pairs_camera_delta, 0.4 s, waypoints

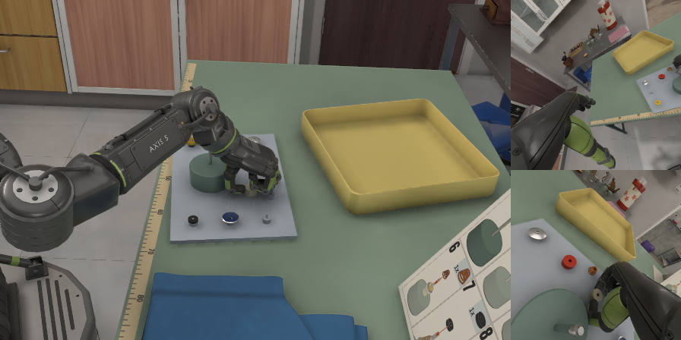R -4 44 1072, -3 81 59, 98 -10 19, 10, tips 18 26 106, 18 59 108, 6 43 69, -10 40 61, -21 40 55. L -255 -388 1117, -4 81 59, -93 18 -32, 96, tips 15 12 123, 21 -106 124, 4 -106 125, -13 -107 122, -28 -104 102. Base. Camera 674, 4 -81 -59

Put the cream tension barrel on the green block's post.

R: position x=-5 y=-28 z=-16 grip=-2 thumb thumb_x=-1 thumb_y=+0 thumb_z=-1 index index_x=+1 index_y=-4 index_z=-2 middle middle_x=+0 middle_y=+0 middle_z=-3 ring ring_x=+0 ring_y=+0 ring_z=-1 little little_x=+0 little_y=+0 little_z=-1 | L: position x=+1 y=+1 z=+0 rotation rx=+0.0 ry=+0.1 rz=-0.1 | base forward=+0 left=+0 turn_left=+0.0
